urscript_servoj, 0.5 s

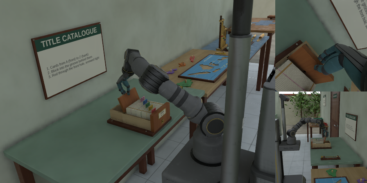R joints 143 -50 97 86 64 65 -51, 545 -117 149, -21 -12 -97, 98 -1 -21, 8, tips 13 28 104, 18 49 105, 3 50 105. Torso joints 501. Base. Camera -227 832 677, 55 -74 -39, -82 -57 -7
servoj([2.4939, -0.8692, 1.6976, 1.4942, 1.1133, 1.1431, -0.8886])
rq_move(228)
set_thumb([0.013, 0.028, 0.104])
set_index([0.018, 0.049, 0.105])
set_middle([0.003, 0.050, 0.105])
set_torso([0.501])
set_base([0.000, 0.000, 0.0000])

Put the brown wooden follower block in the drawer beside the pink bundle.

servoj([2.5117, -0.8679, 1.7235, 1.5030, 1.1305, 1.1444, -0.8972])
rq_move(255)
set_thumb([0.016, 0.054, 0.092])
set_index([0.017, 0.033, 0.098])
set_middle([0.004, 0.042, 0.101])
